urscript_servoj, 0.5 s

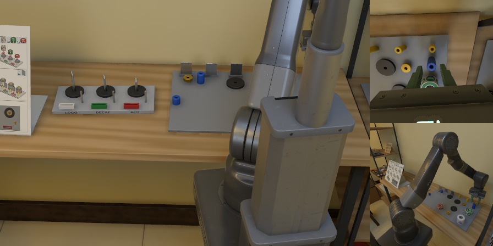R joints 26 48 76 0 55 -20, 530 -307 75, 0 0 -100, -11 -99 0, 40. Torso joints 442. Base. Camera -807 298 975, 77 -12 -62, -14 -99 1
servoj([0.4621, 0.8447, 1.3299, 0.0025, 0.9665, -0.3536])
rq_move(162)
set_torso([0.442])
set_base([0.000, 0.000, 0.0000])

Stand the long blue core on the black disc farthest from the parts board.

servoj([0.4619, 0.8959, 1.3473, 0.0030, 0.8988, -0.3535])
